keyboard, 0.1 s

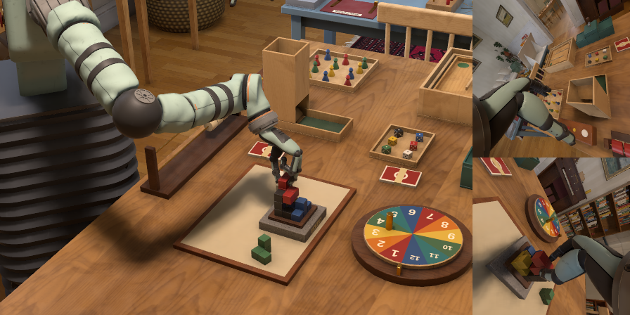R 60 923 1367, -10 96 -25, 87 -3 -49, 7, tips 13 25 104, 13 52 105, 5 38 53. L 8 702 1844, 0 100 0, -96 0 -28, 81, tips 13 10 103, 18 -89 104, 3 -89 105. Base. Camera 1038, -2 53 85, 100 5 0

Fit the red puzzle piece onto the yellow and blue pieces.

R> f2 x7
